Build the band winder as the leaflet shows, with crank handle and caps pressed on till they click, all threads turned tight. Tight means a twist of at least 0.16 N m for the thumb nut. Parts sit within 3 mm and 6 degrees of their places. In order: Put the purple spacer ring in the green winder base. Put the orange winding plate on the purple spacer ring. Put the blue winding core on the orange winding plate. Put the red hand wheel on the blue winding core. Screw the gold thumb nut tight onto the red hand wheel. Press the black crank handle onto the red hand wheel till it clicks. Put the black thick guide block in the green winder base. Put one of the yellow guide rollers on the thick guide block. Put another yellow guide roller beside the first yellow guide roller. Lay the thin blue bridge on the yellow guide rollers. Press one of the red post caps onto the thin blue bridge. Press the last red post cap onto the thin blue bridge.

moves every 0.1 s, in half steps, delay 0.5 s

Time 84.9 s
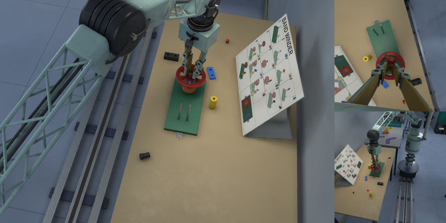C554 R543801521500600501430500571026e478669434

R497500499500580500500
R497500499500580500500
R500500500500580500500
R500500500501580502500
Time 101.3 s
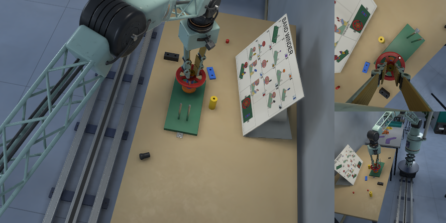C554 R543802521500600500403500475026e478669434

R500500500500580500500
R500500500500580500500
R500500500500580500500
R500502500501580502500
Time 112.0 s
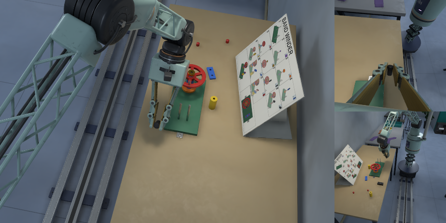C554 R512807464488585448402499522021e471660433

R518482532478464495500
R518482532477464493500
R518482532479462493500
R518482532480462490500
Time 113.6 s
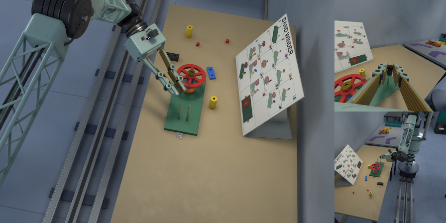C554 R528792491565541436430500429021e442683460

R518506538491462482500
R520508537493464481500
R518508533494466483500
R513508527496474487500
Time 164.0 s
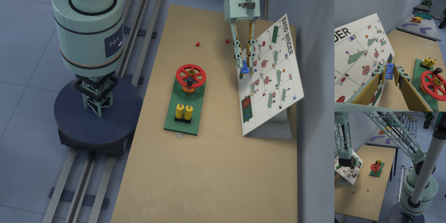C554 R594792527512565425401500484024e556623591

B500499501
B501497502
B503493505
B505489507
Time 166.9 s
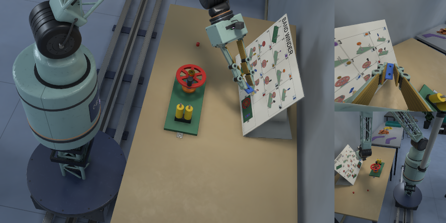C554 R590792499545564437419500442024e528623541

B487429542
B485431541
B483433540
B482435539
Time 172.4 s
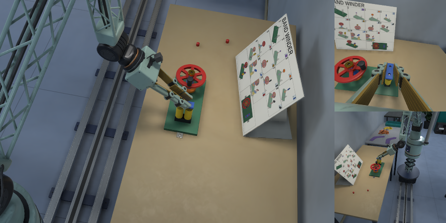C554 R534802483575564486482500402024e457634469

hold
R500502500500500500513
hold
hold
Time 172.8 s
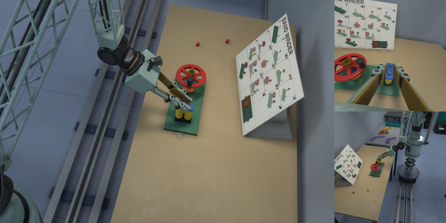C554 R534804483576564486482500402024e457635470

hold
hold
hold
R500484500500500500503
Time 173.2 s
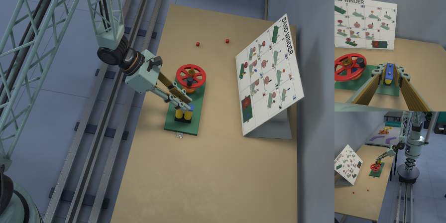C554 R534804483576564486482500402030e457635470

R501466502
R508448516500496500500
R518440538499492498500
R529444564501490497500
R535458585501488497500
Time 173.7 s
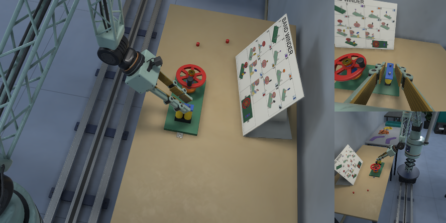C554 R535804483576564486482500402039e457635469

R543474597501488497500
R544486599501486497500
R543494602501486497500
R543500602502484495500
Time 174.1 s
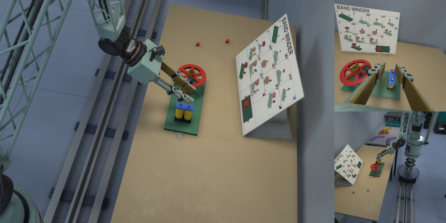C554 R537793488576564489486500401041e455629465

R543504602502484495500
R544506601505484496500
R543512602505484496500
R542520600505482496500
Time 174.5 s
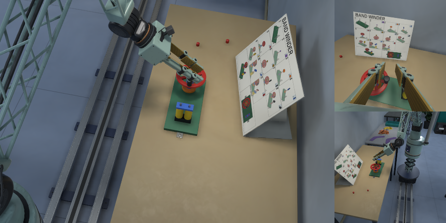C554 R547788511577563495494499400041e455630466

R541530598503482496500
R541538594503482496500
R541544594505482496500
R540548592505482496500
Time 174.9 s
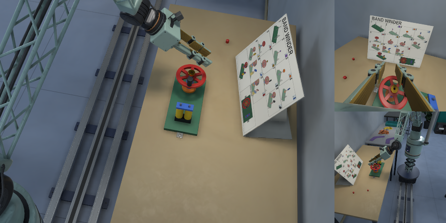C554 R556789533579562502503499400041e458639473

R540550592505484496500
R538550593505484496500
R537550591505482496500
R538550588505482496500
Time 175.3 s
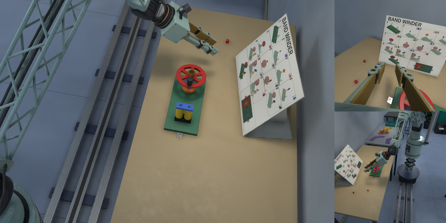C554 R564796553579561510513499401041e463652481

R537550586505482496500
R536548583505484496500
R528534562505488497500
R518524542505490497500
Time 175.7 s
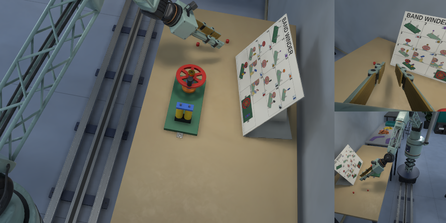C554 R572807573578560517522499403041e468669488

R510510520
hold
hold
hold
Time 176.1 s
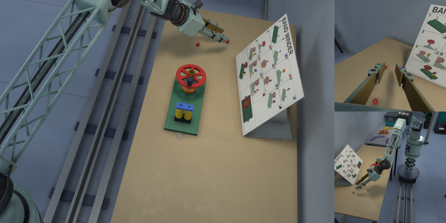C554 R579816589577559524530499405041e472686494

hold
hold
hold
hold
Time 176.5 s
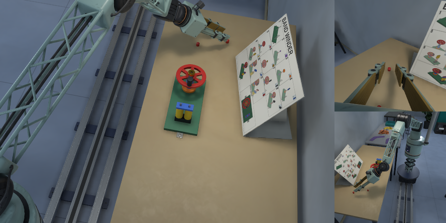C554 R580817592577557527533500405041e473688494

hold
R499500503
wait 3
R508510503
R519522506
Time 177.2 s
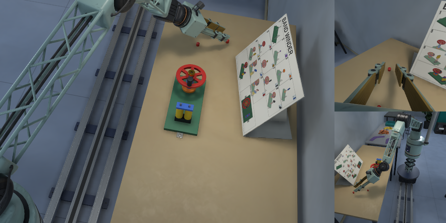C554 R580817592577557527533500406041e473688494

R529536510500498500500
R533540513
R528534511
R519522506
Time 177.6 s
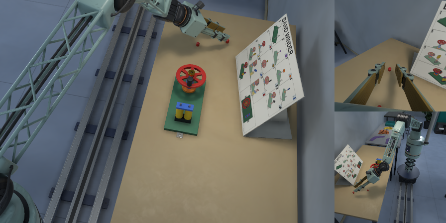C554 R580817592577557527533500406041e473689494

R510508502
hold
hold
hold
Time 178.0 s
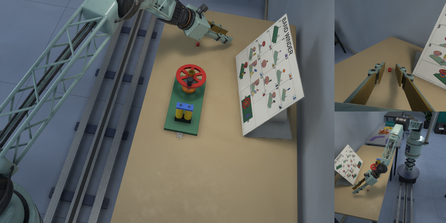C554 R586825595577558527533500406041e477699495

hold
R500500500500500500460
hold
hold
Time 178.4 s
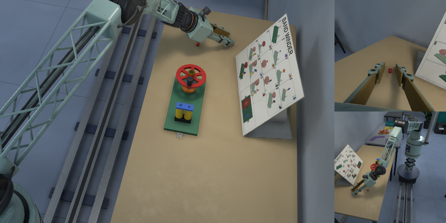C554 R588827595577558528534500406041e478700495

hold
hold
hold
hold
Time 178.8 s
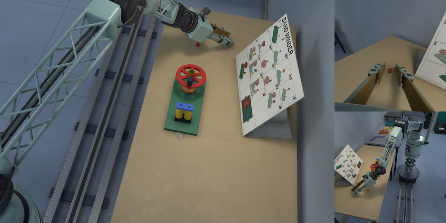C554 R588827595577557528534500406029e478700495

hold
R492486497
R483472493
R473454482
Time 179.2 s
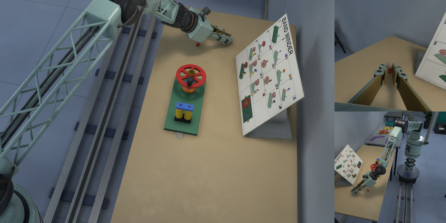C554 R588827595577557528534500406013e478700495

R469448468498504501500
R463448442
R461452419496506502500
R461456406496508502500
R462456403
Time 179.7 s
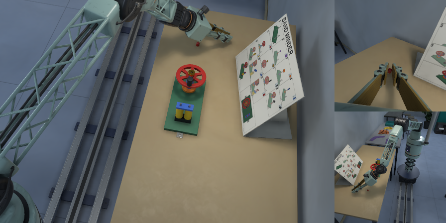C554 R585821594577557529534501406013e476693494

R463456400496508502500
R463454400496510502500
R464456402496510502500
R463458400496510502500
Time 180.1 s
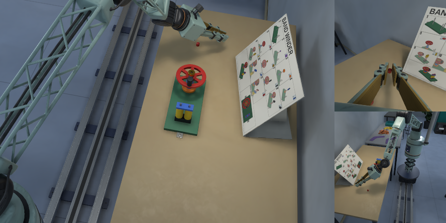C554 R577811579578556528533501406013e472674488

R462460398496510502500
R462466398
R461472397496508502500
R461480397496508502500
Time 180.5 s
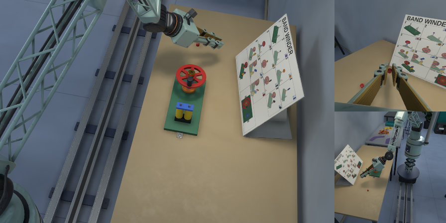C554 R568801558579556525530501405013e468656480

R458488396496510500500
R458494396496510500500
R457500394
R457502394498508501500
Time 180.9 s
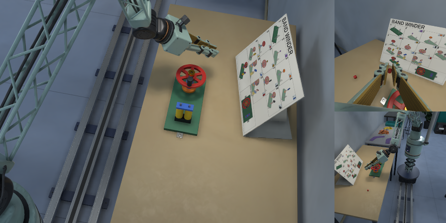C554 R560794537579557523527502404013e465641471

R457504394498510501500
R460504395
R461512397496508500500
R464518404496508500500
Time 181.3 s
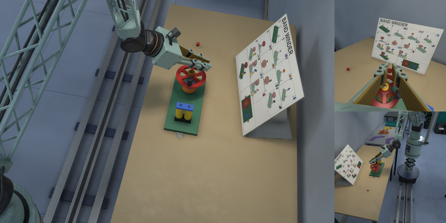C554 R551792515580557520523501403013e462632464

R471518427
R483514451
R492510475498506501500
R498504492498504501500
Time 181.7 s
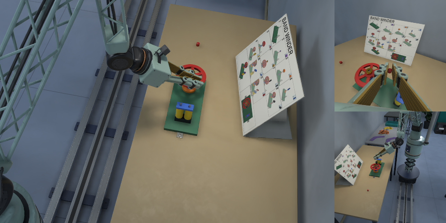C554 R543792496580557518521502402013e462629460

hold
hold
hold
hold
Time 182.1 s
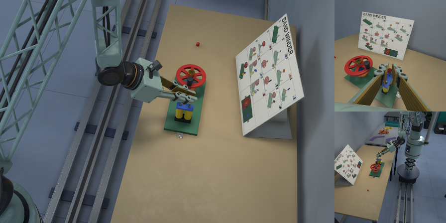C554 R538795482581557515517501402013e464630460

hold
R499510498
R501516497
R501520497
R501520497
R500518500
